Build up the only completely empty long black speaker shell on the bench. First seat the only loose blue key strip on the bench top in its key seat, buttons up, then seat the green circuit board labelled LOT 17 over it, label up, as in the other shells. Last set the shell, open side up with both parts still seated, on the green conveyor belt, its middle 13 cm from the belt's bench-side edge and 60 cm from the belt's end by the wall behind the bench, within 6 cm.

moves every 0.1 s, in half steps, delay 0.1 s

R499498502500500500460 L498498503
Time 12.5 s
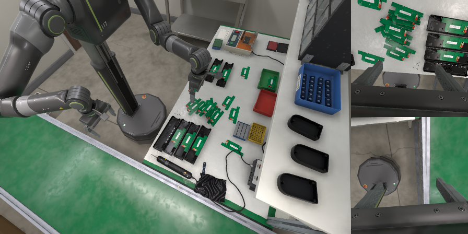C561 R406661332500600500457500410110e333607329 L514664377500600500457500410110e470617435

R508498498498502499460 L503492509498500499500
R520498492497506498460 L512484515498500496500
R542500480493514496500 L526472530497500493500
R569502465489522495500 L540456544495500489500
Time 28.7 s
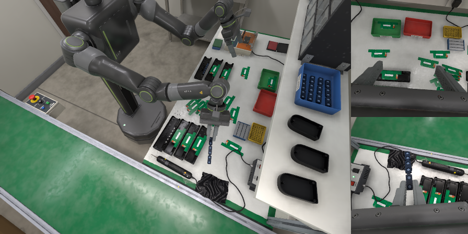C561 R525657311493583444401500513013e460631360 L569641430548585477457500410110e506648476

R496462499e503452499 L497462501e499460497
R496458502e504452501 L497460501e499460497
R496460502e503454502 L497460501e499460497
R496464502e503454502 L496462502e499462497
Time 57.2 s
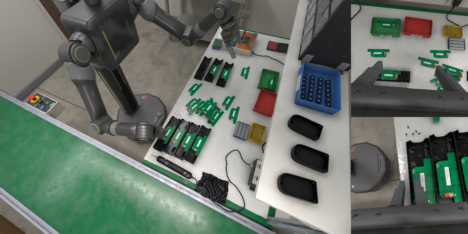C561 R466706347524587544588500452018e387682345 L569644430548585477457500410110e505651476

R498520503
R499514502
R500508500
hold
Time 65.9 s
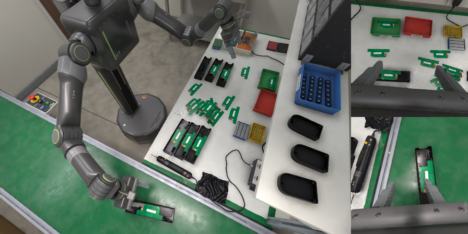C561 R454688259549587491482500402060e373647314 L569644430548585477457500410110e505651476

hold
hold
hold
hold
hold
R498498503
done
